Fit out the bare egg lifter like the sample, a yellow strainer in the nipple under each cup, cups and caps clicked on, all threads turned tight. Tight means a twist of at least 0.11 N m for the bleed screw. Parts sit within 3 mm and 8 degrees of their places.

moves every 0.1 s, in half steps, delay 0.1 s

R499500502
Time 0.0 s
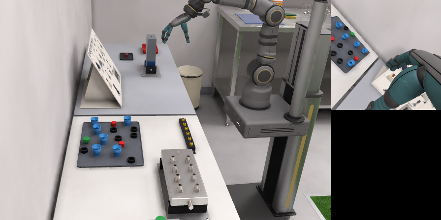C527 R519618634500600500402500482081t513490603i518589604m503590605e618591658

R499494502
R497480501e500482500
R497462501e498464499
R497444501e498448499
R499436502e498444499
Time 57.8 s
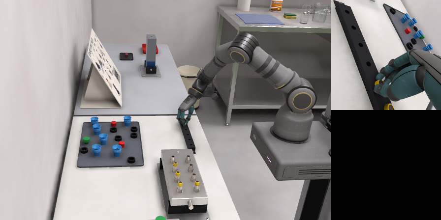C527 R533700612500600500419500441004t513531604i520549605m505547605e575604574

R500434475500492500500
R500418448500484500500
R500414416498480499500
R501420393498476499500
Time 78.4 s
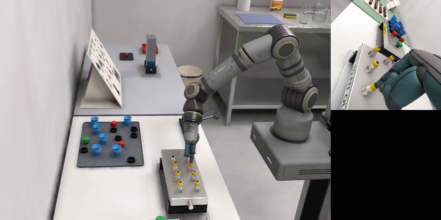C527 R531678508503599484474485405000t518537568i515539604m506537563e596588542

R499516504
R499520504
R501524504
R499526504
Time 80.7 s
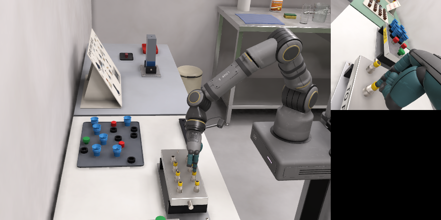C527 R533678495502599483474485405000t518537568i514540605m506537563e597589537

R498528506
R498528508503500499500
hold
hold
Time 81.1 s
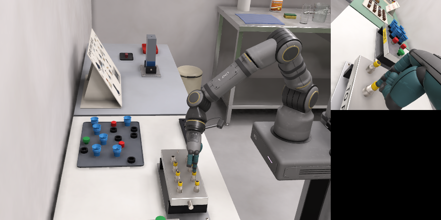C527 R533678495502598482474483405000t518537568i514540605m506537563e596589537

R498512506
R497498501
R502486482i500499500
R505478459
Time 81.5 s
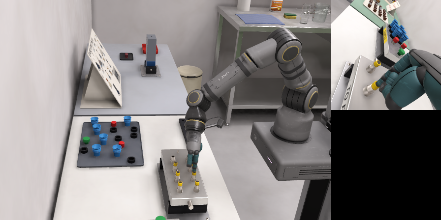C527 R533678495503599483474485405000t518537568i514541605m506537563e597589537

R511484434
R511498426
R507510444
R504514468
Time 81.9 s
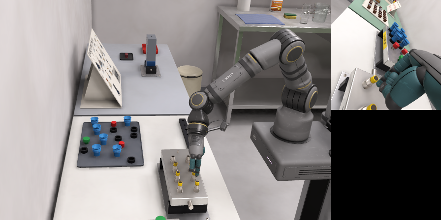C527 R534676485503599484474485405000t518537568i515539604m506537563e599589535

R501512490
R500512500
R499516502
R501522504i500502501
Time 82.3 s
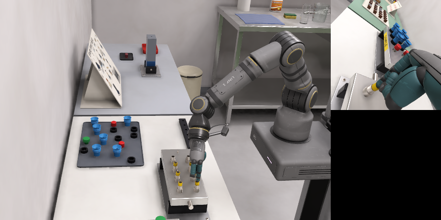C527 R535678483503599484474485405000t518537568i515539604m506537563e598590533

R501526504
R498528506
R498528506
hold
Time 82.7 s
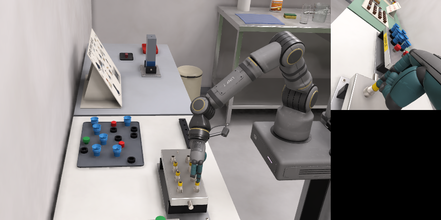C527 R535678482502598483474484405000t518537568i515540604m506537563e598590533

Ri499502501
hold
hold
R498512506i499503501
R494496505
